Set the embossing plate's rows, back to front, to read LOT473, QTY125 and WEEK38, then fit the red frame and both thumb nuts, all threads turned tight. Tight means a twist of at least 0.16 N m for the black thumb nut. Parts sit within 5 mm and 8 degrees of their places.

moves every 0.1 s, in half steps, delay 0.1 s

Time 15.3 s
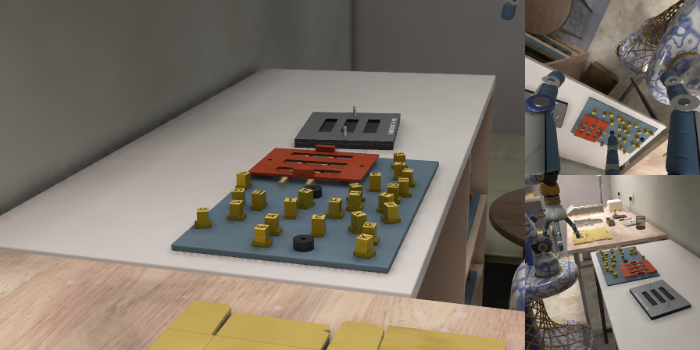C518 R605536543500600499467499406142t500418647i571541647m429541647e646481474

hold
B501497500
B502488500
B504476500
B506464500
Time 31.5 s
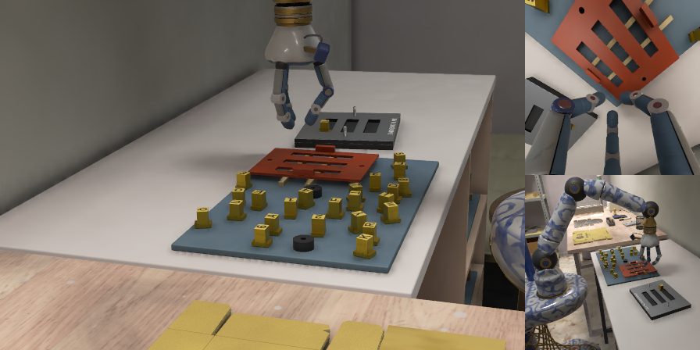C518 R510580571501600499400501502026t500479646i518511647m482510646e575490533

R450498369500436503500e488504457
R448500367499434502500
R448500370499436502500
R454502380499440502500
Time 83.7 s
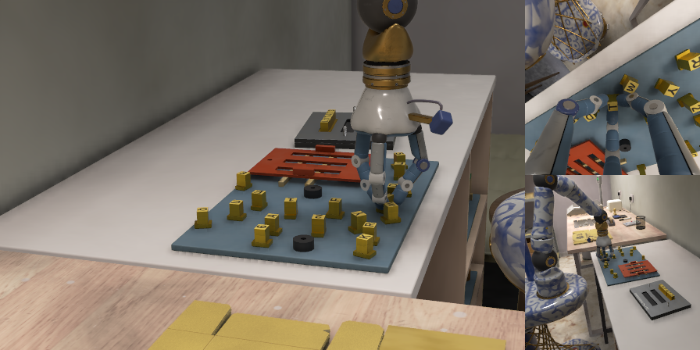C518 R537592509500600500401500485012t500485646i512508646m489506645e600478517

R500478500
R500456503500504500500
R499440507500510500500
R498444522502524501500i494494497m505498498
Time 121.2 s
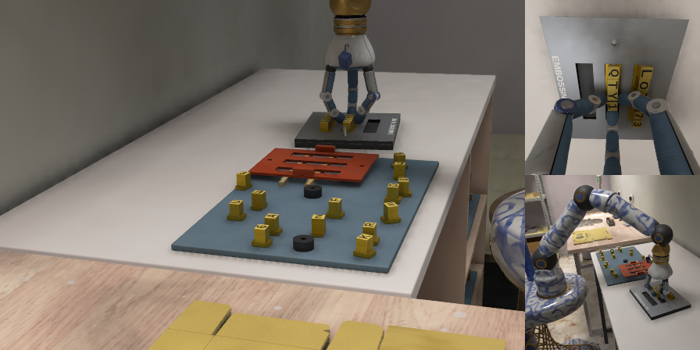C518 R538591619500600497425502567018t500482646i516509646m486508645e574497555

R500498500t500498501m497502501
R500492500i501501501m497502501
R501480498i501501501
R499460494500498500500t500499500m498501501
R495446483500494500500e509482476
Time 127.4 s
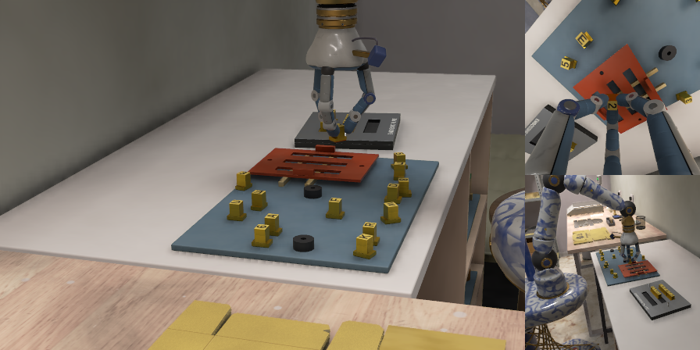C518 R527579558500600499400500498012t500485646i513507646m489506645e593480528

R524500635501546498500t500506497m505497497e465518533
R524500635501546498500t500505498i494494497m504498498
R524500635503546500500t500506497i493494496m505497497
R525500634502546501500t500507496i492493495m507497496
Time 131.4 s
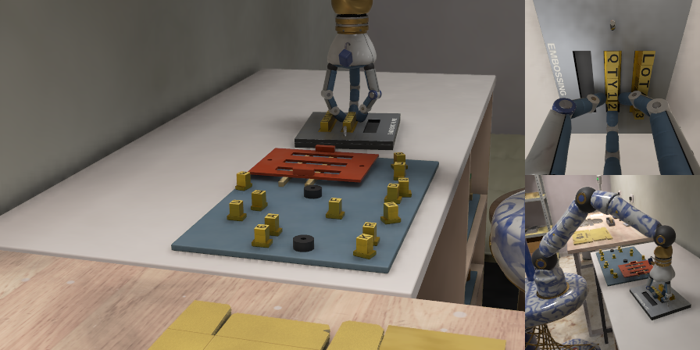C518 R539591623500600497427502568021t500481646i517509646m485509645e574499558

R500498500
R500490500
R500480500500502500500
R501460496500504500500
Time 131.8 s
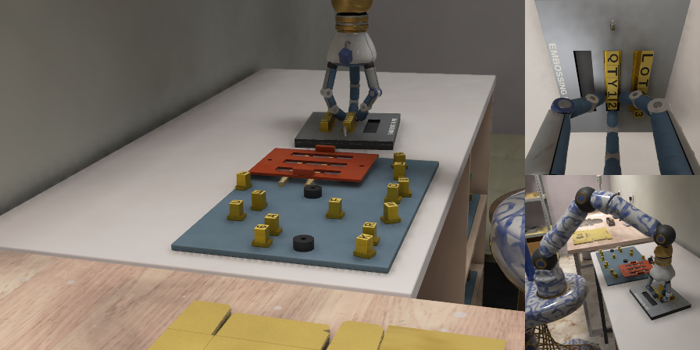C518 R539590623500600497427502568024t500479646i518510646m483510646e574499558

R500448490501510498500
R503454477501526498500
R506472464501542498500
R509486448501558498500e506474448
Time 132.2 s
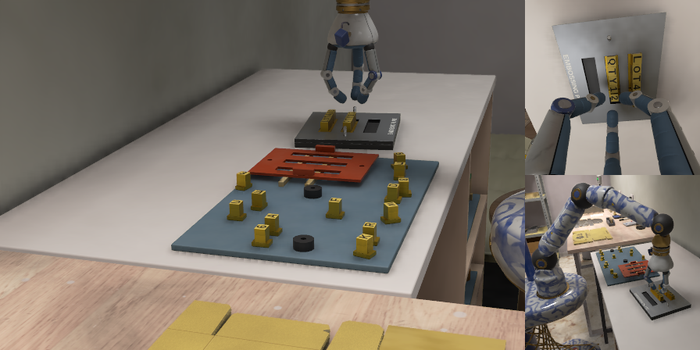C518 R539581620500600498437502577025t500479646i518510646m483510646e576495554

R511494439503568500500e507472441
R510500431503576497500
R513500430503578497500
R513500430503580497500
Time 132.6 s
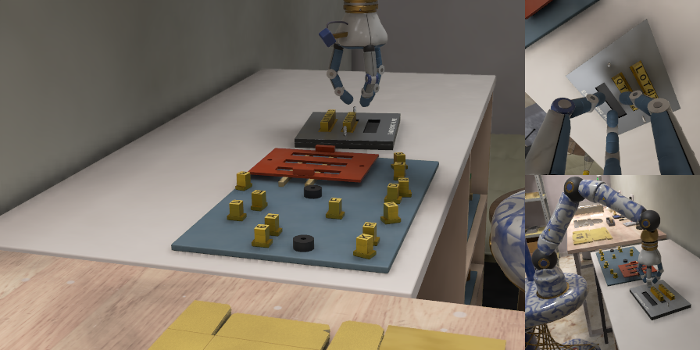C518 R541580607500600500481500598025t500479646i518510646m483510646e578489542

R513498430501580496500
R510500431500580497500
R510500431500580497500
R513500430501580496500
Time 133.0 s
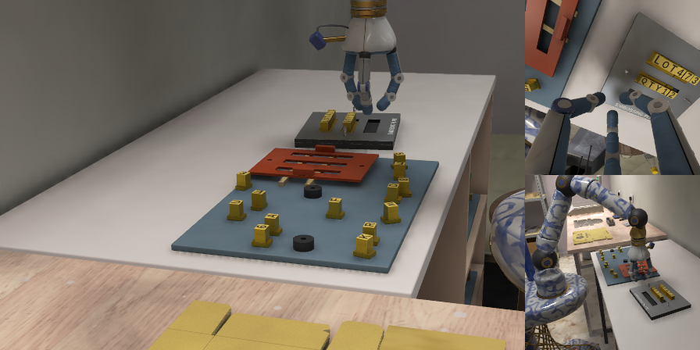C518 R544580593502600500537499593025t500479646i518510646m483510646e582485531

R513498430499580494500
R512498432498580496500
R512500432497580497500e523492462
R510500431497580497500
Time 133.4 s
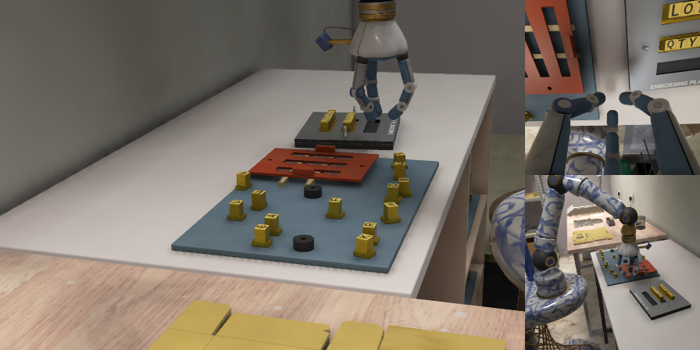C518 R546580578504600499582498558025t500479646i518510646m483510646e588482523

R510500431498580496500
R512498432497578497500
R512500435497574497500
R511504442497566497500
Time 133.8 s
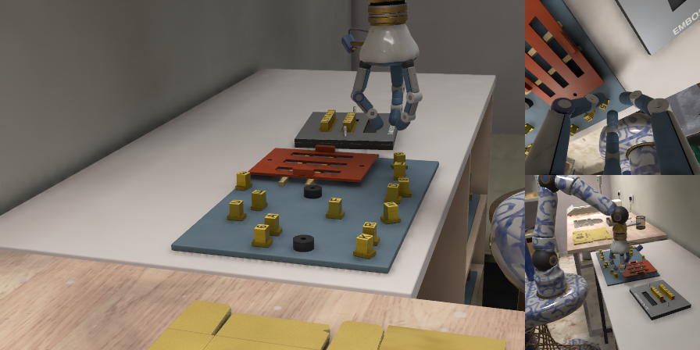C518 R548580564503600495600497506025t500479646i518510646m483510646e595479516

R509510451497556497500
R507518469497538500500
R504522483498522499500
R501518493
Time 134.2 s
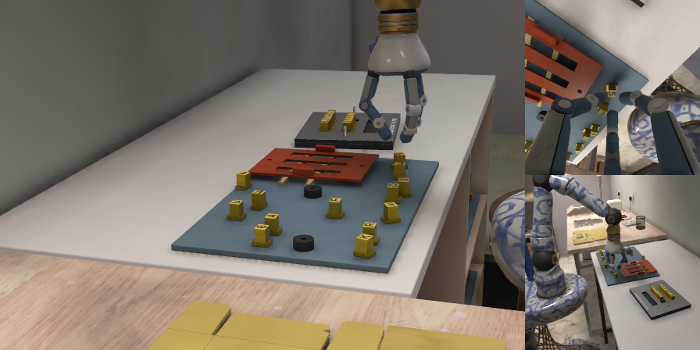C518 R550583555502600492596496471025t500479646i518510646m483510646e600478513

R501512498500502500500
hold
hold
hold
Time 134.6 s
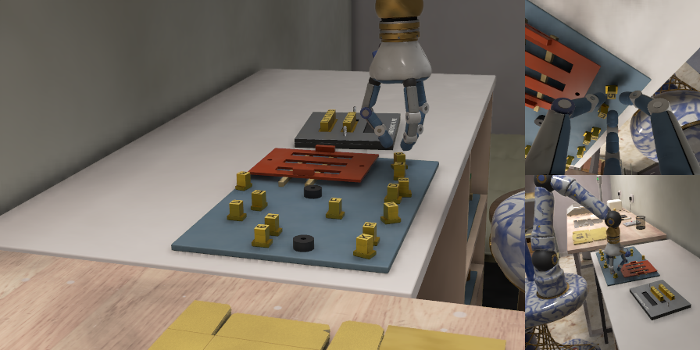C518 R550585554502600492595496469025t500479646i518510646m483510646e598479512

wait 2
R499514502t500504500i496498500m504498500
R497528503
R497530503m504498500
R499522502t500502500m501499500
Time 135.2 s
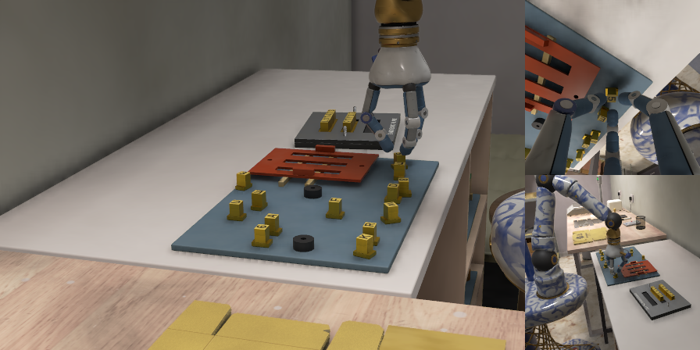C518 R550588555502600492595496469019t500482646i515509646m485509647e595480511

R500512500t500503499i496498498m504498498
Rt500505498i493496496m507496496
hold
Rt500504498i494495497
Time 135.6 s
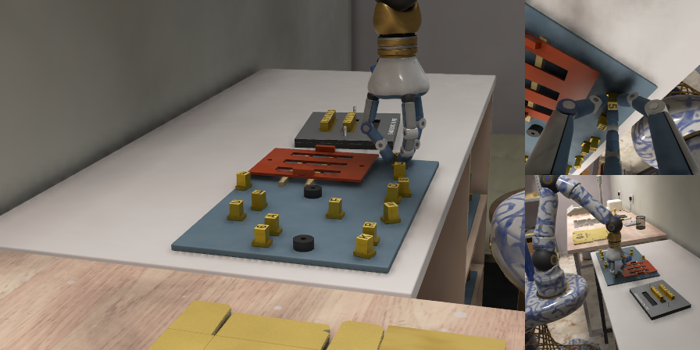C518 R550591555502600492595496469014t500485646i513508646m488507645e593481511

hold
hold
R500490500m505498498
R500478500
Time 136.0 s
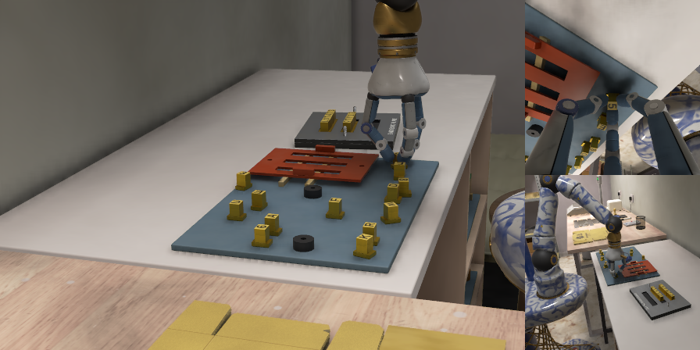C518 R550591555502600492595496469013t500485646i513508645m489507645e593481511

R500458503500498500500
R499444507500492500500
R496446520500478500500
R493462533498464499500t500506497i492495496m506496497
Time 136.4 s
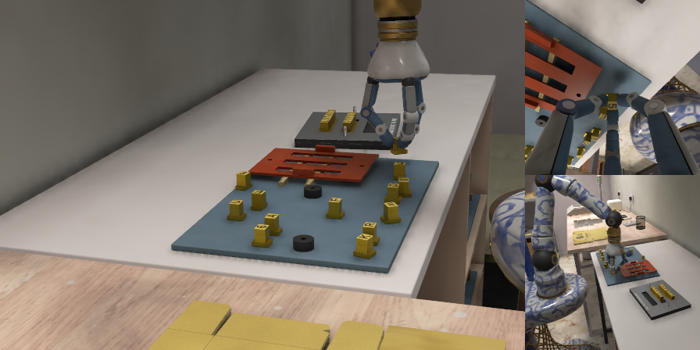C518 R549583556502600492596496471013t500485646i513507646m489507645e599478513

R491482549498446499500t500507497i491494496m507496497
R491496562500432500500i491494495m507496496
R490500569500424500500
R489500574500422500500
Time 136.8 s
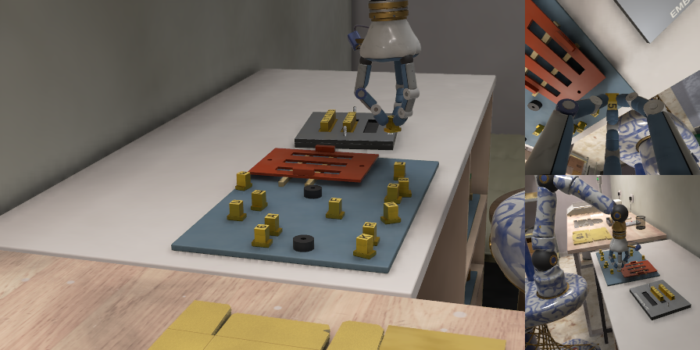C518 R548578565505600493600496507012t500485645i512507646m489506645e595479517

R489500574500420500500
R489500574500418500500
R489500571500420500500
R490500572502420501500
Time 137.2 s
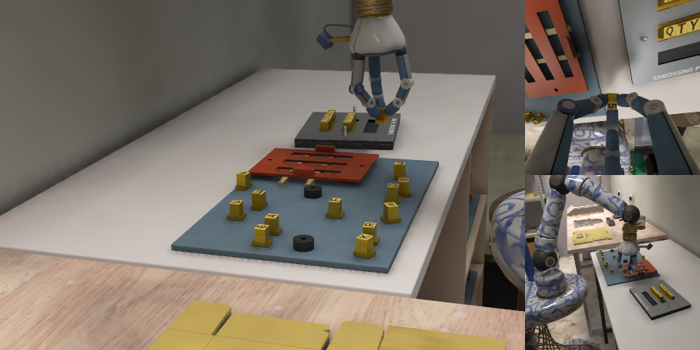C518 R546578580509600496580495560012t500485645i512507646m489506645e585483523

R490500572502420501500
R489500574502418501500
R489500574499418502500
R490500572499420502500
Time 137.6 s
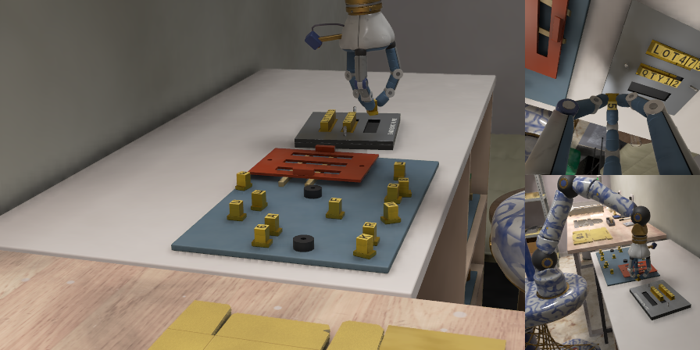C518 R544578596509600501534495594012t500485645i512507646m489506645e580486532

R490498572502420501500
R490500572502420501500
R490498572502420501500i492493496m506496497
R490500572500422500500
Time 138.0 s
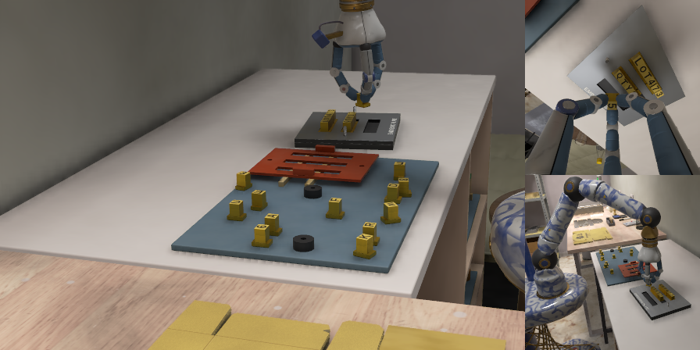C518 R542578611507600506478496598012t500485645i512507646m489506645e578490542

R489504564500430500500
R492510551502442501500
R496514533502460501500
R498518519502478501500
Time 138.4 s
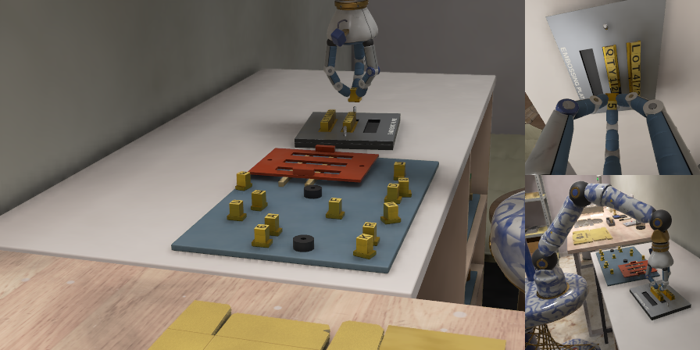C518 R540579624503600508434496575012t500485646i512507646m489506645e577494552

R498516509i494494496m505498498
R500512503t500505498i495495497m503499499
R501504498500500500500
hold
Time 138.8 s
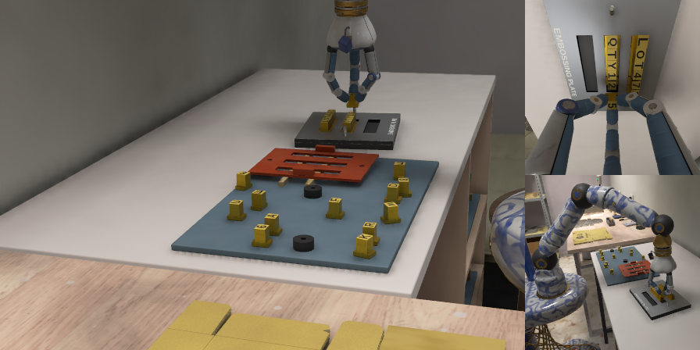C518 R539583627502600509427496568012t500485646i513507646m489506645e576495554

hold
R500500500
Re493502497
hold
hold
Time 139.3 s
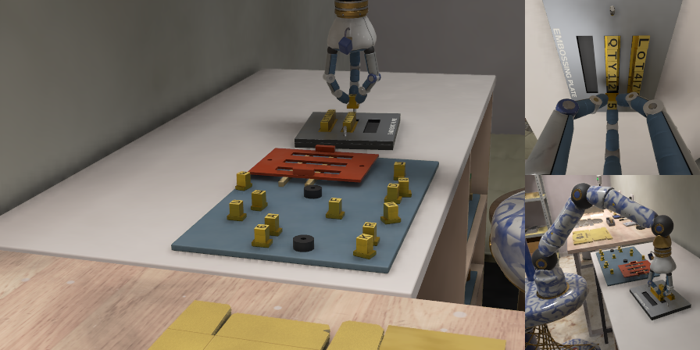C518 R540583627502600509427496568013t500485646i513507646m489506645e576495554

hold
hold
hold
R501506506494506501500
R501516508490510500500
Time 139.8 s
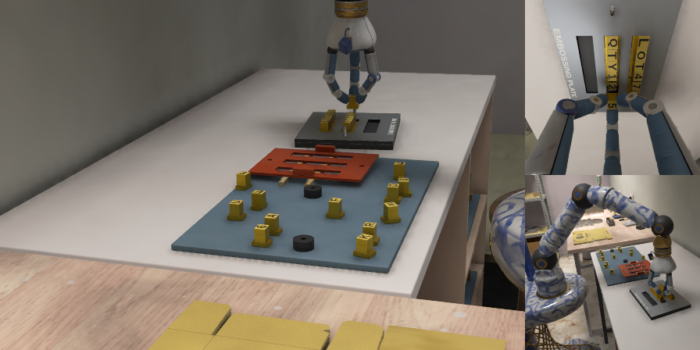C518 R539583627502600508427496568013t500485646i513507646m489506645e575496553

R501522506493508499500
R500522500
R501520496
R500518497
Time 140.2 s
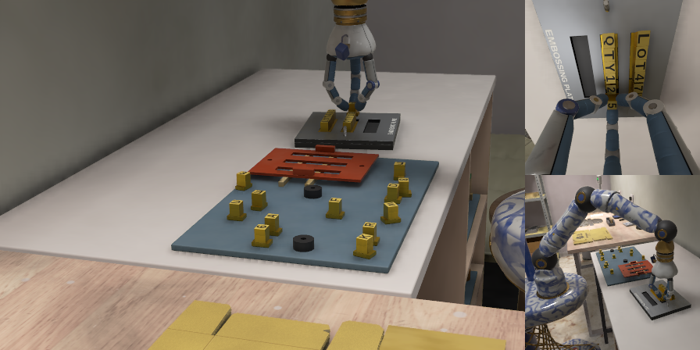C518 R540587627503600504430499572013t500485646i513507646m489506645e574498557

R498514496
R500512497
hold
hold
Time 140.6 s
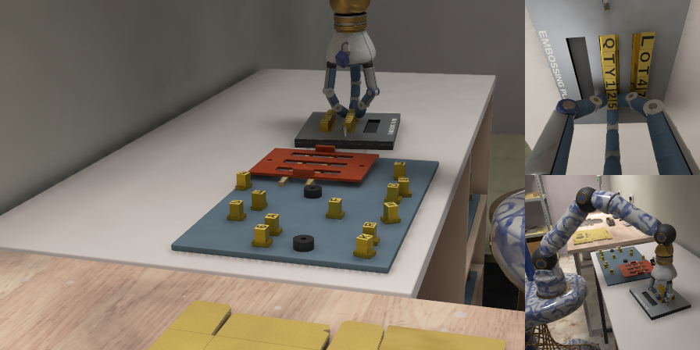C518 R539590627503600504430499572012t500485646i513507646m489507645e573499557

hold
Rt500504498i496496497m502498499
Rt500501499i499499499m501499499
Rt500499500i501500500m499500500
Rt500499500i501501500m499501500
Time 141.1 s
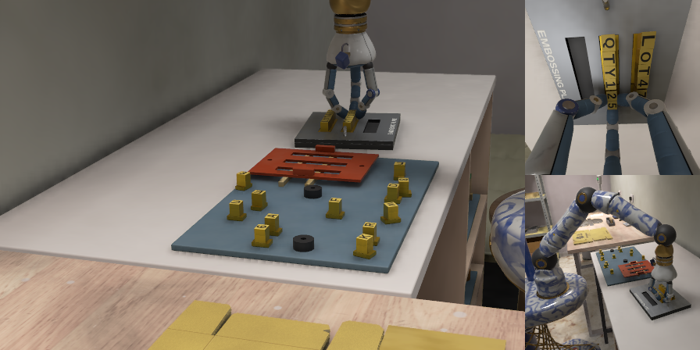C518 R539590627503600504430499572013t500484646i513507646m489507645e573499557

Rt500498500i502501500m498501500
Rt500497500i502501500m498502500
Rt500497500i503501500m497502500
Ri503501500m497502500
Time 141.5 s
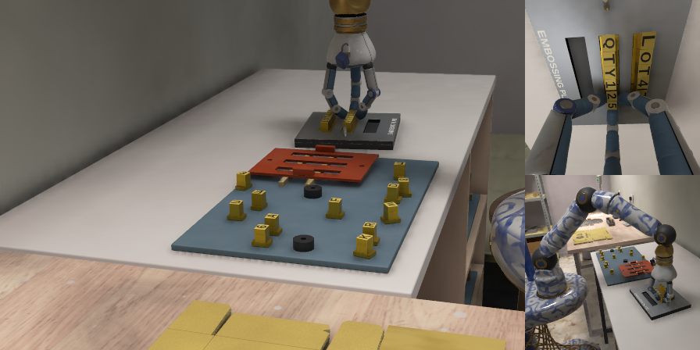C518 R539590627503600504430499572018t500481646i515508646m487508645e573499557

R500498500i502501500m497502500
R500490500m496502501
R498480499
R501460493500494500500
R501448483500486500500
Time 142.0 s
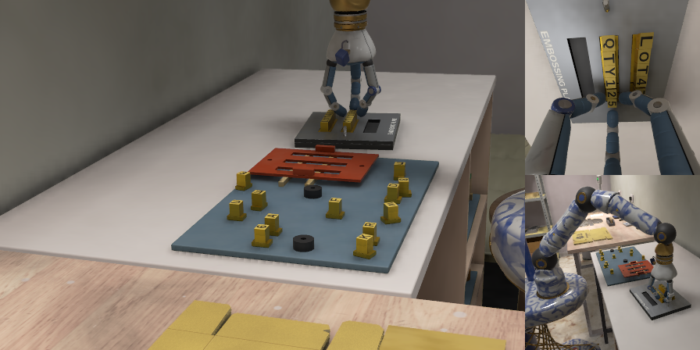C518 R539588627503600504430499572024t500480646i517509646m483510646e574498556

R499456463500470500500t500499501i501501501
R498476442498454499500
R501490423498438499500
R500496412497426500500
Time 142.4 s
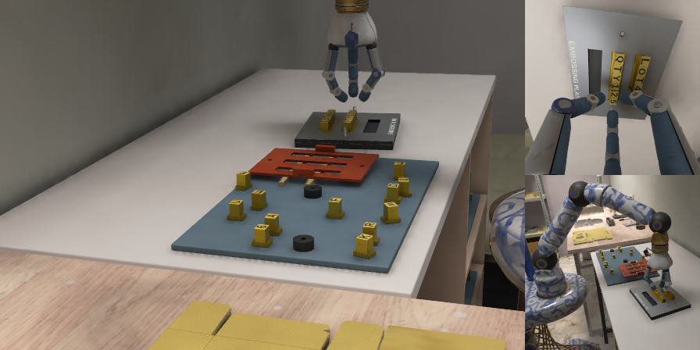C518 R539580620502600505417499556025t500479647i518510647m482510646e579492551

R500498405497420500500
R500498402498420499500
R500498402498420499500
R499498403498422499500
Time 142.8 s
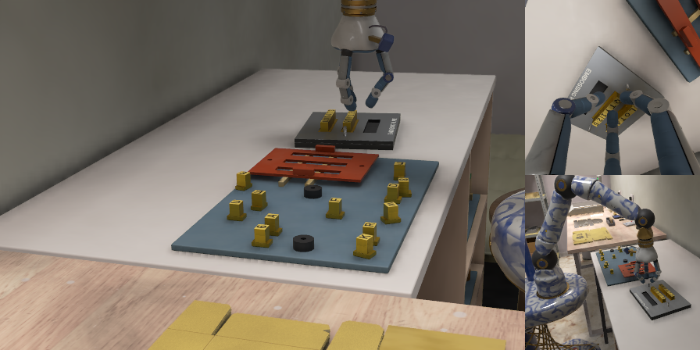C518 R539580600499600504400499504026t500479647i518510647m482510646e588484542

R500500402498420499500
R500500402498420499500
R499500403497420497500
R500498405497420497500
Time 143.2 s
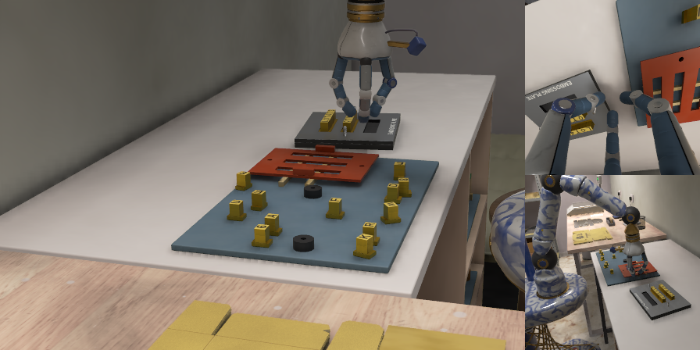C518 R539580580498600503414500449026t500479647i518510647m482510646e597479535

R500498405498422499500
R500500402498422499500
R500500402498420499500
R500500402498418499500
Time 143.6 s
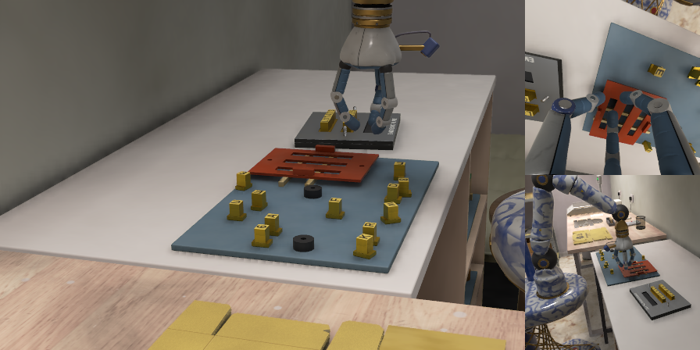C518 R539580560498600502455500411026t500479647i518510647m482510646e604477529

R500500405498420499500
R499500406498422499500
R500498402498420499500
R500498402498420499500
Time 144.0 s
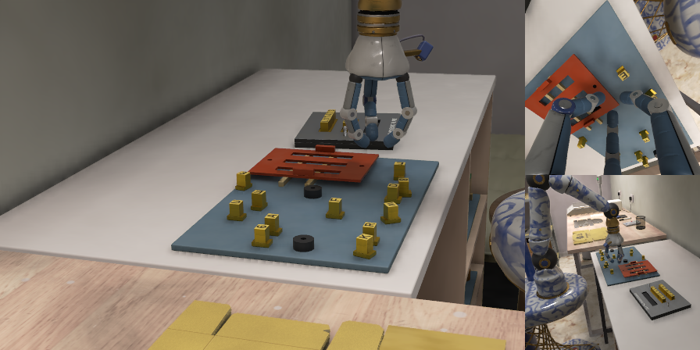C518 R538580540498600500512500401026t500479647i518510647m482510646e608476525

R500500402500420497500
R499500403500420497500
R499500403498422499500
R499500406500424500500
